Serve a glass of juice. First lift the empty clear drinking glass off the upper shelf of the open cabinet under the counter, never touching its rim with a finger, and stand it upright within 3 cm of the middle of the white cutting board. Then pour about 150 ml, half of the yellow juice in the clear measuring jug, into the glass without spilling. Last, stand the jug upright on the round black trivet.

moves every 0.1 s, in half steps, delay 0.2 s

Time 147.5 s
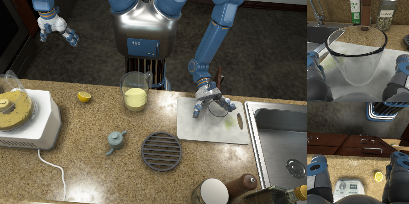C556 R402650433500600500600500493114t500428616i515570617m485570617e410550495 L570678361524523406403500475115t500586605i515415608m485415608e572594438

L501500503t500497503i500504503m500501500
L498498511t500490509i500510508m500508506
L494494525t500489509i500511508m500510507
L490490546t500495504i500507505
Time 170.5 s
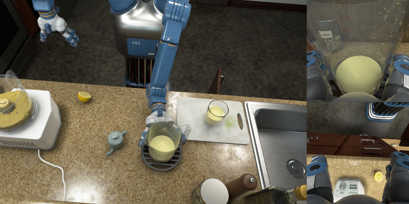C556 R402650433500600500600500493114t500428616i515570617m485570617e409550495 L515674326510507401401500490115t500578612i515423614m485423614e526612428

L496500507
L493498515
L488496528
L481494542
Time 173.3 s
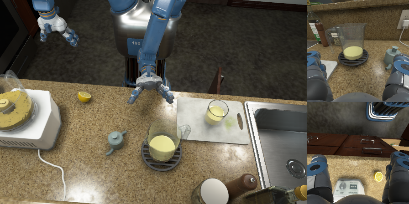C556 R402650433500600500600500493114t500428616i515570617m485570617e410550495 L504662364510507401401500490115t500578612i515423613m485423614e520586436

hold
hold
hold
hold
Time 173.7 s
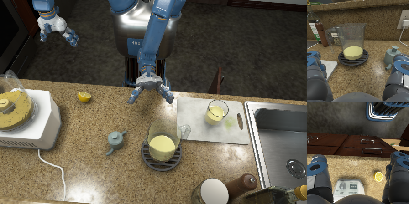C556 R402650433500600500600500493114t500428616i515570617m485570617e410550495 L504662364510507401401500490115t500578612i515423613m485423614e520586436

done
